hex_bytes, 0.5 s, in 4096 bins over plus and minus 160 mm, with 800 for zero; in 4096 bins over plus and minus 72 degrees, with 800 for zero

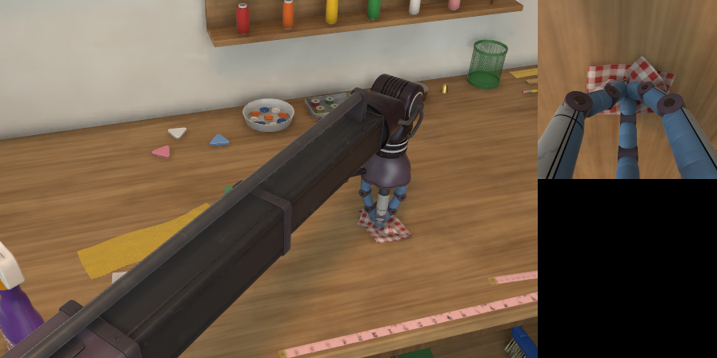R 204 756 884, 0 100 0, 18 0 98, 0, tips 0 -8 148, 6 4 149, -6 4 148. Camera 1580, 0 60 80, 100 0 0

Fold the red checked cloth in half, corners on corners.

7F4845800800800800A23800800800800800800800800800
